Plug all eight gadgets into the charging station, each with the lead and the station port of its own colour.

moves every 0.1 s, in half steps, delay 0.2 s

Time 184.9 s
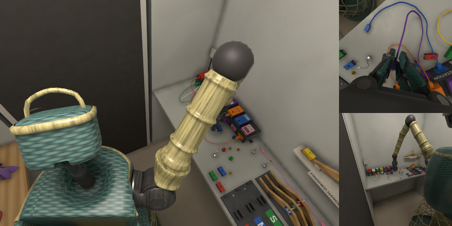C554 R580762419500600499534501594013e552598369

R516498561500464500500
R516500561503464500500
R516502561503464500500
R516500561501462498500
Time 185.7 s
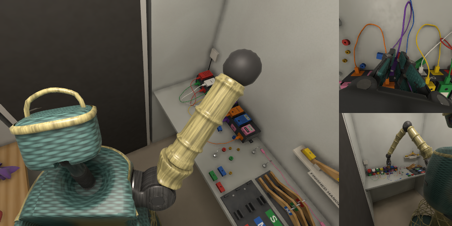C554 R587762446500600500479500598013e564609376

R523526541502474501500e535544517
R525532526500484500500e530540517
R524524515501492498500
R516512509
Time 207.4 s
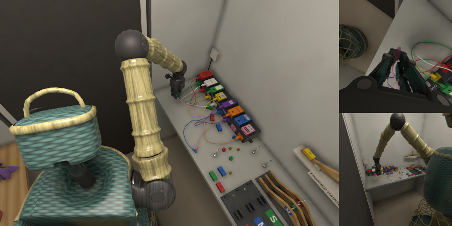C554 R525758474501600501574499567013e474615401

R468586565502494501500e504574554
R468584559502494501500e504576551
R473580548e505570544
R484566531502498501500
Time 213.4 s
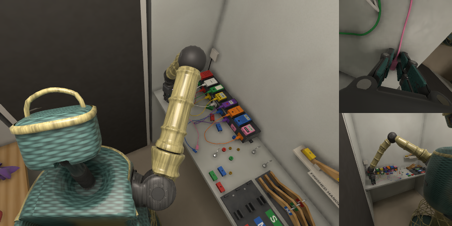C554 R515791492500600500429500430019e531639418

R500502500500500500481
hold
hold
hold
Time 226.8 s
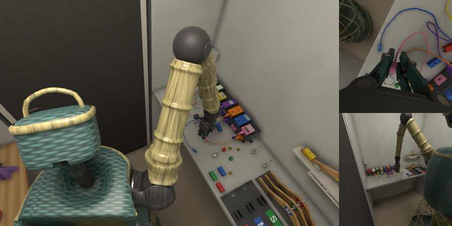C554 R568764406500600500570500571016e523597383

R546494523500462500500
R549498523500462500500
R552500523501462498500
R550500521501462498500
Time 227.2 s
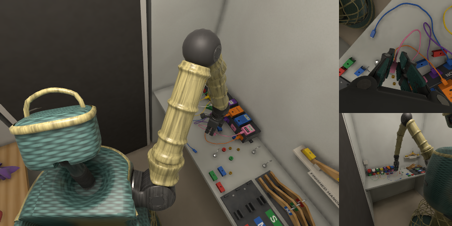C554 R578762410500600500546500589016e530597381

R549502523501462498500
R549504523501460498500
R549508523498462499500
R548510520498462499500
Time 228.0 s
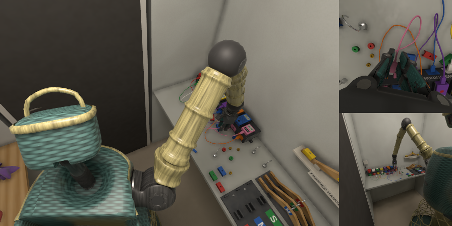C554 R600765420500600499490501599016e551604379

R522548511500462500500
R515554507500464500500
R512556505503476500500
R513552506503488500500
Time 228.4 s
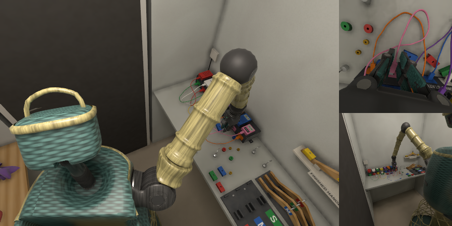C554 R606774423500600499462501592016e562611380

R515536507500496500500
R515518510
R512504508
R507498504
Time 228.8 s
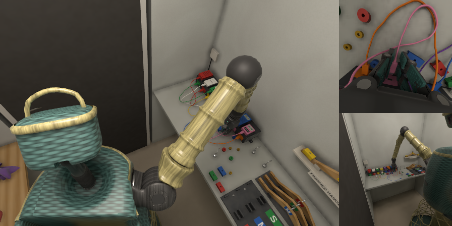C554 R610784425500600500454500589016e570620383

hold
hold
hold
hold
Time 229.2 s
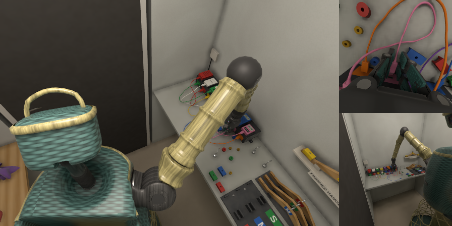C554 R611784426500600500454500589016e571621384

R502500504
R508500509
R509500511
R509500508
R509500505
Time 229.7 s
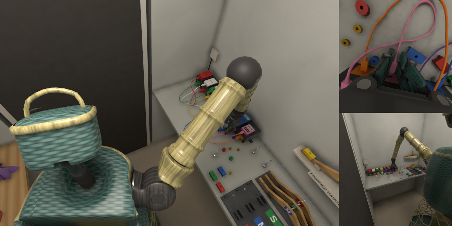C554 R612784427500600500454500589016e571622384

R509498502
R510498503
R513498506
R515498507
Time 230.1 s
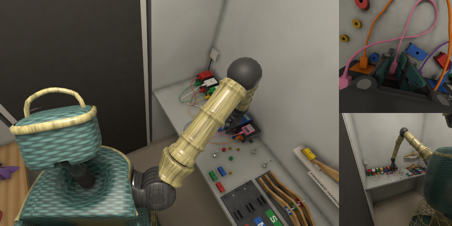C554 R614785428500600500454500589016e572623384

R518500510
R521500512
R519500511
R519500511
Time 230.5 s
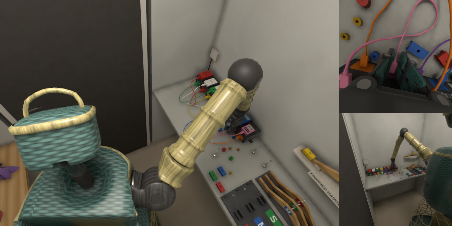C554 R616785429499600499454500589016e574624384

R518500510
R506500505
R496500499
R494498498
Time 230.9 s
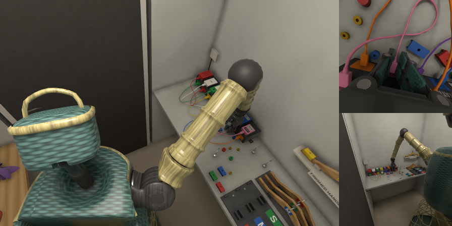C554 R616785429498600498454501589016e574625384

hold
hold
R496498499500500500517
R497494500
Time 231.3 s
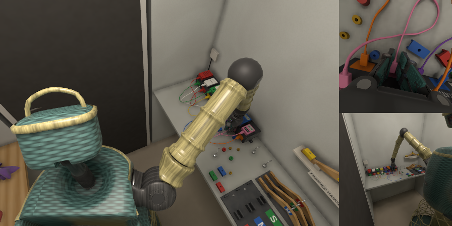C554 R616785429500600500454500589016e573623384

R497474500
R497452500500502500513
R490430494500512500500
R478420486500520500500
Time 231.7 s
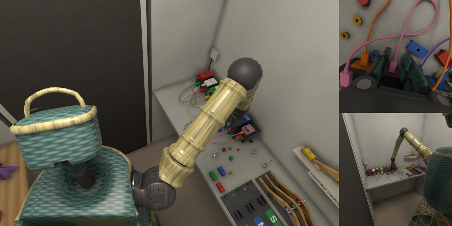C554 R616783429500600500454500589033e572622384

R463426479500528500500
R448442472500534500500
R438462465498538499500
R430478462497538500500
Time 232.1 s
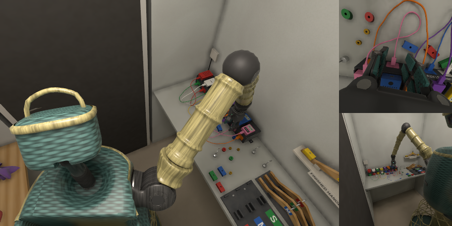C554 R611768426500600500466500594046e563610379

R424490459499536502500
R424496457500536500500
R427498456500536500500
R426498458499536502500
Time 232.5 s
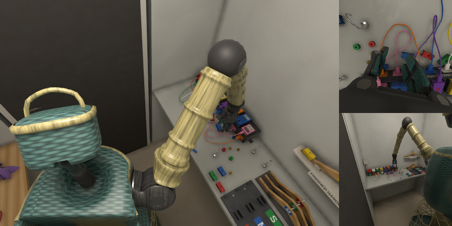C554 R597762418500600500494500600046e548602378

R424500459499536502500
R424500459500538500500
R426500458500538500500
R426500458499536502500
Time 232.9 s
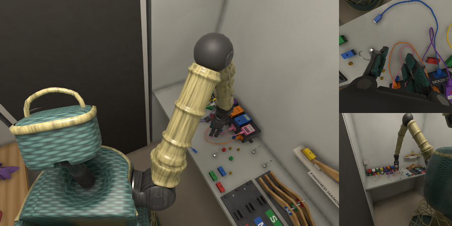C554 R581762409501600500521500598046e537597377

R427508459499536502500
R429518460499536502500
R438536465502536501500
R451552471502536501500
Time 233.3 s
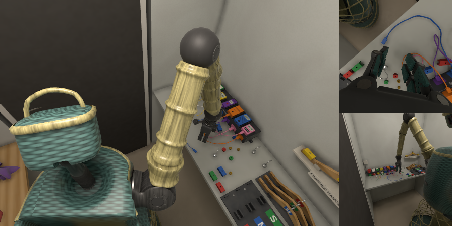C554 R565763400501600500547500588046e526593376

R471566481499528502500
R485570493499520502500
R493550499500510500500
R498526499
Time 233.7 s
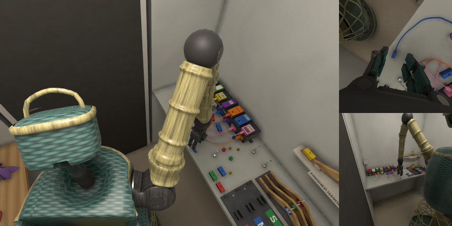C554 R554773394501600500568500574046e532598381

R497508497502500501500
R498500499
hold
hold
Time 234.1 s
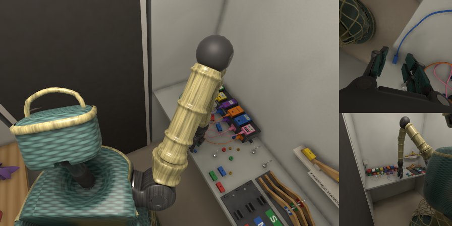C554 R554781394500600500571500570046e542603384

R506516502500498500473
R513530503500496500500
R510538503
R504536501
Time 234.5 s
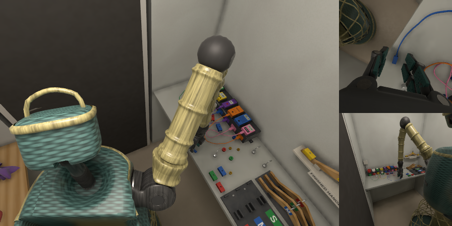C554 R554782394500600500571500571046e544604384

R498530499
R497520500
R500510500
hold
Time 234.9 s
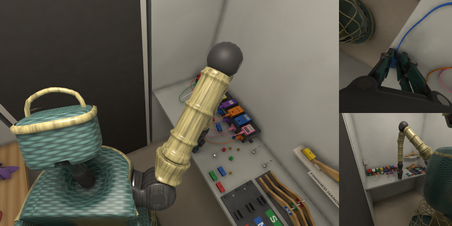C554 R556789394500600500570500572019e553611387

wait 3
R498502499500500500490
R498502499500500500490
R500502500500500500490
hold
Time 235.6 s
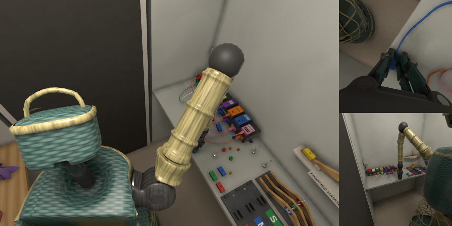C554 R556790394500600500570500572019e554613388

hold
hold
R499502502500500500486
hold
R497482500500498500500
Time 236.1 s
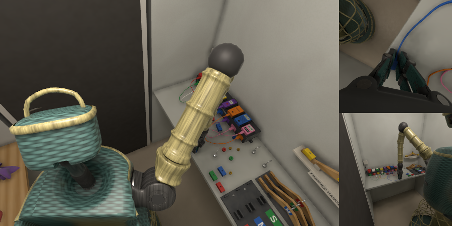C554 R556791394500600500570500572013e554613388

R497446500500492500500
R500418500500482500500
R502410501500470500500
R513416506498464499500
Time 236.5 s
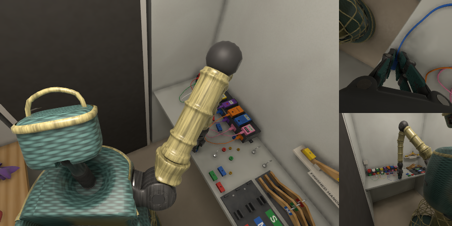C554 R556786395500600500568500573013e548608386

R531428516498462499500e435454463
R545444528499462502500
R558460534499462502500
R570476538500460500500
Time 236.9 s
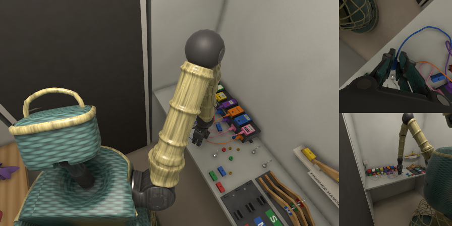C554 R559768396501600500548500588013e531595377

R573490541501460498500
R573498541501462498500
R573500541500462497500
R573500541498462499500
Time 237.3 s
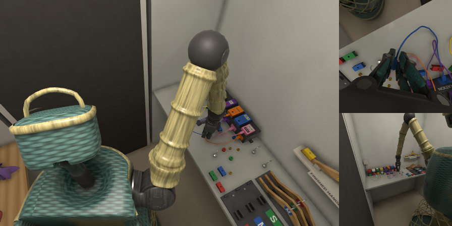C554 R573762404500600500520500598013e535594374

R570500541500462500500
R572502542503460500500
R573502541501460498500
R571506540501462498500
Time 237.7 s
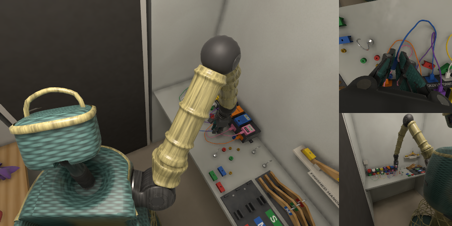C554 R588762413500600499491501600013e545599375

R569510540500462500500
R560520535500468500500
R549532526501480498500
R534532518501490498500
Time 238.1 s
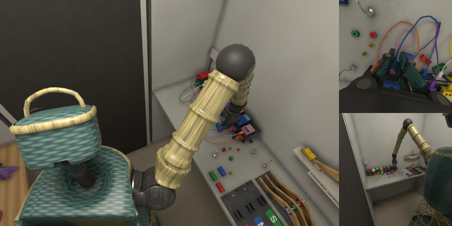C554 R604763422500600499463501593013e558605375

R522520511
R513506509
R509500505
R505500504
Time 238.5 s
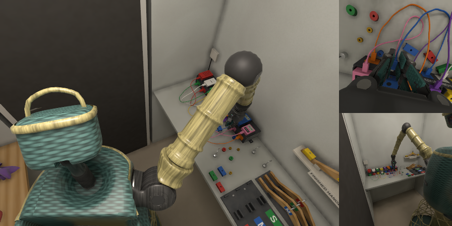C554 R613770426500600499454501589013e566612378

R502500501
hold
hold
hold
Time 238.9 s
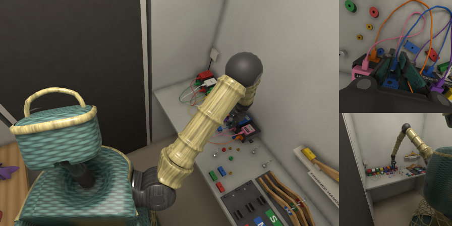C554 R614770427500600499454501589013e567613378

R505498507
R512500513
R514500512
R511500509
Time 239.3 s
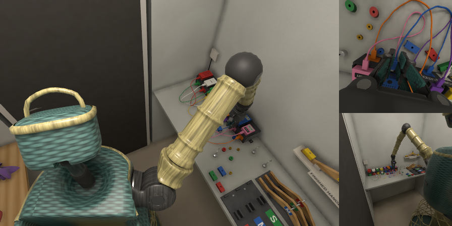C554 R615770428500600499454501589013e567613378

R507498504
R507498504
R509498505
R512498508501500498500
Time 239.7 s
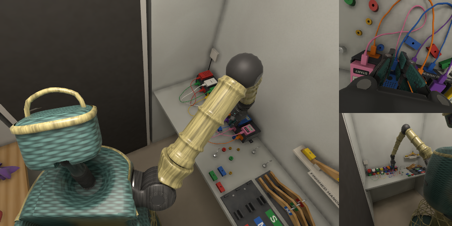C554 R617770430500600499454501589013e568615379

R515498507
R515498507
hold
hold
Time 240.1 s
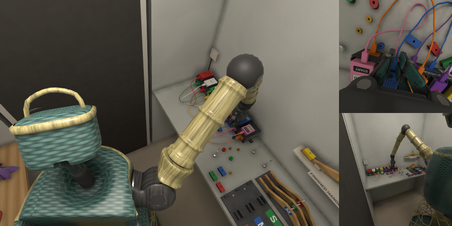C554 R619770430499600499454501589013e569616379

R505500504
R497498500
R496498499
hold
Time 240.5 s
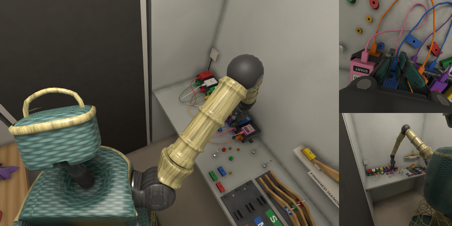C554 R619770430499600499454500589013e569616379

hold
hold
hold
R498498499500500500517
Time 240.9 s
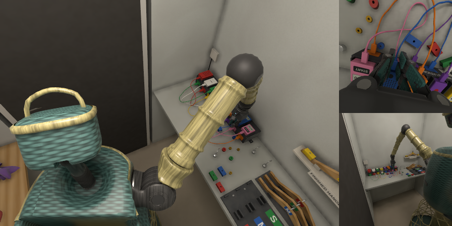C554 R619770430501600500454500589013e569615379

hold
hold
hold
R497496500
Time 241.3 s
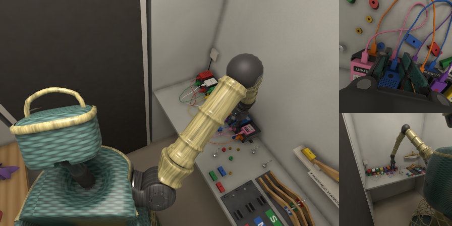C554 R619770430500600500454500589030e568615379

R498476499
R498452499
R490430497
R475422492e466450463
R456424487e456446462
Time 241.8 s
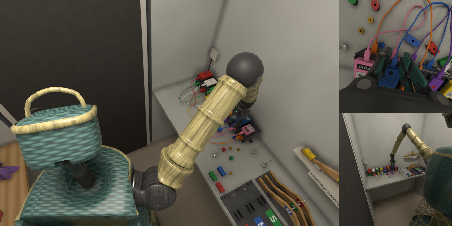C554 R619765430500600500454500589030e567612377

R437434481500500500540
R422450481500500500540
R413464482499500502540
R410474479499500502521
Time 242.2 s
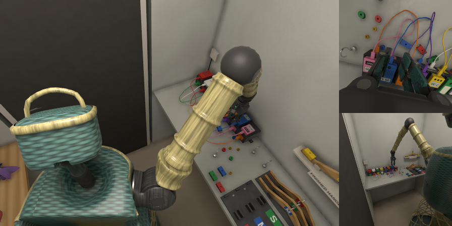C554 R610750428501600500454500589036e557600369

R412478477
R417482480
R429482485
R449488489499498502500
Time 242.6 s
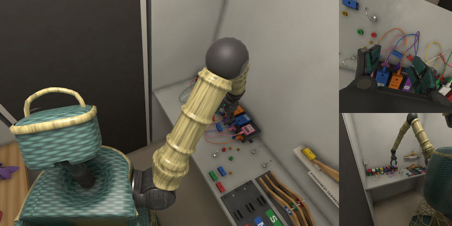C554 R591743423501600500454500589079e543591365

R472494492
R490498497
R497500500
hold
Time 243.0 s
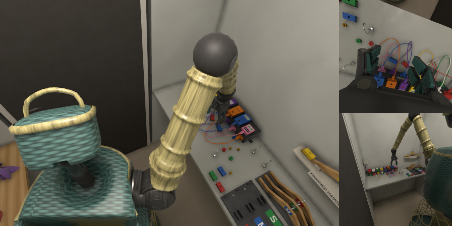C554 R580741420501600500453500588079e535587362

hold
hold
hold
hold
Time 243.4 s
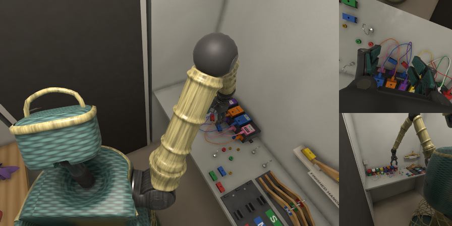C554 R580741421500600500453500588079e535587362

hold
hold
hold
hold
